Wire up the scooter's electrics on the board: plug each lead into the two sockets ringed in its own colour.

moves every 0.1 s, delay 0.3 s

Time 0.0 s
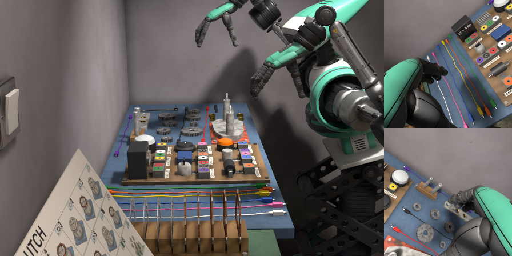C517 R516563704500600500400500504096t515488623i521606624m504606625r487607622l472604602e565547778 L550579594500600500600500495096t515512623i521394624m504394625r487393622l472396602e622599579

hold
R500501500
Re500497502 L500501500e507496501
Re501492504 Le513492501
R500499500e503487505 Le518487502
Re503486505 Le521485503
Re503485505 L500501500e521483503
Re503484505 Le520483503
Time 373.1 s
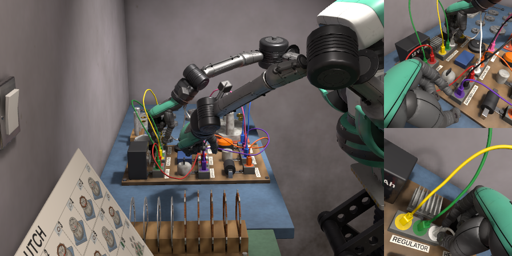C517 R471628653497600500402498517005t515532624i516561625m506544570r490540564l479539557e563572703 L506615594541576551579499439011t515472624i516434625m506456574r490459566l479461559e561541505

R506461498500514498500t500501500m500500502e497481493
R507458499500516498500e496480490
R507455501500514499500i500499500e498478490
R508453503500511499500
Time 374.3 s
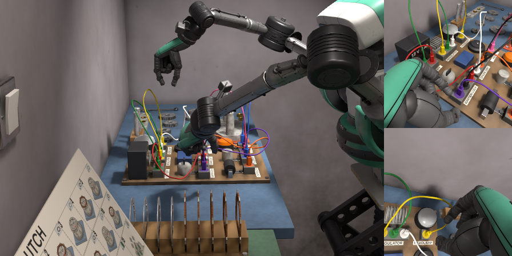C517 R478582655500600499410500543011t515528624i515566625m507544574r490540566l478539560e564555698 L506615594541576551579499438011t515472624i516434625m506456574r490459566l479461559e561541505

hold
hold
hold
hold
R502497501500497500500t500497500i500502500 L500496499t500503500i500497500
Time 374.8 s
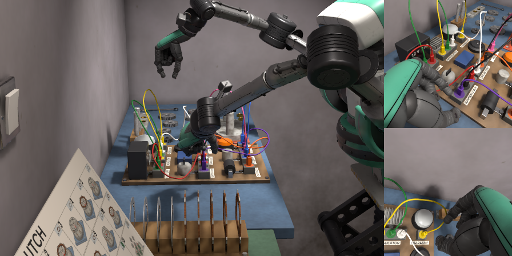C517 R479578655500600500410500543011t515528624i515566625m507544574r490540566l478539560e565553697 L506615594541576551579499438011t515472624i516434625m506456574r490459566l479461559e561541505

R504493503500493500500t500492500i500508500 L501491498500501500500t500509500i500492500
R511489508500490500500t500488500i500512500 L502485495500503501500t500512500i500489500
R518487513500487500500 L504480492500504501500
R527486520500485500500 L506475487500504500500e513495489
R532485525500483500500i500501500 L508473484500504500500e515496486
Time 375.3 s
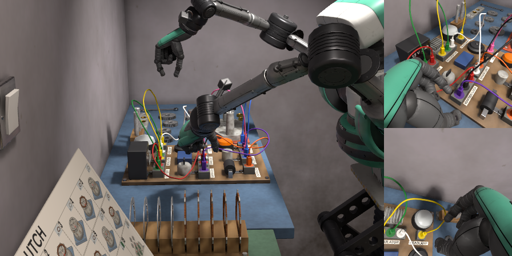C517 R480576656500600500407500538019t515523624i515571626m507544574r490540566l478539560e566553698 L506613593541576550578499438020t515477624i516429625m506456574r490459566l479461559e562540505

R534487527500483500500 L508474483500504500500e515497485
R533489525500484500500 L508476484500504500500e514498487
R526493520500485500500 L506482487500504500500e510500490
R518496514500487499500 L504489491e505503492
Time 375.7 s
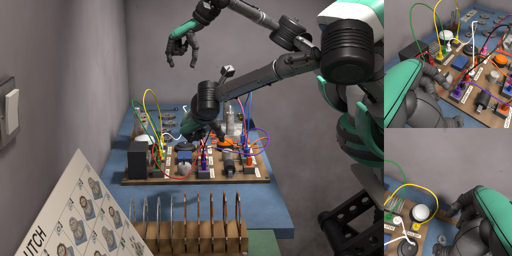C517 R490571664500600500402500517030t515516624i515578626m507544574r490540566l478539560e575556707 L509604588543576548575500434029t515484624i515423625m506456574r490459566l479461559e566538501

R509497507500490499500 L501494495500502500500e501504495
R504498503500493499500 L500497497500502499500e499505496
hold
hold
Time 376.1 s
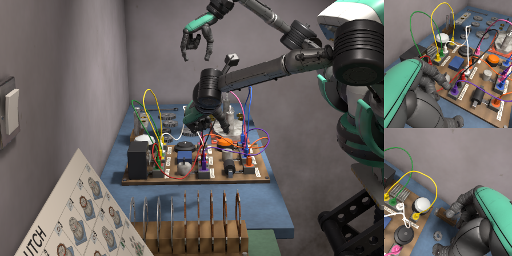C517 R500568671499600500400499499030t515516624i515578626m507544574r490540566l478539560e585561714 L511597583545576547572500431029t515484624i516423625m506456574r490459566l479461559e571538496

hold
hold
hold
hold
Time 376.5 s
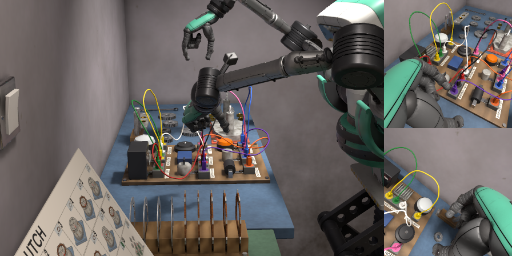C517 R501568672500600499400500493030t515516624i515578626m507544574r490540566l478539560e586562715 L511597582546576546571499429029t515484624i516423625m506456574r490459566l479461559e570539496

hold
hold
hold
hold
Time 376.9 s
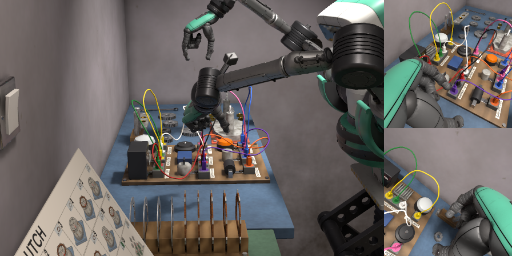C517 R501568672500600500400500493030t515516624i515578626m507544574r490540566l478539560e586562715 L511597583546576546571499429029t515484624i516423625m506456574r490459566l479461559e570539496

hold
hold
hold
hold
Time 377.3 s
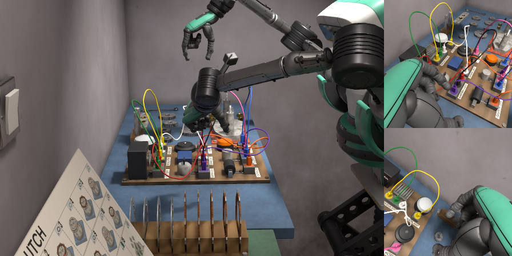C517 R500568672500600500400500493030t515516624i515578626m507544574r490540566l478539560e586562715 L511597583546576546571499429029t515484624i515423625m506456574r490459566l479461559e570539496

done
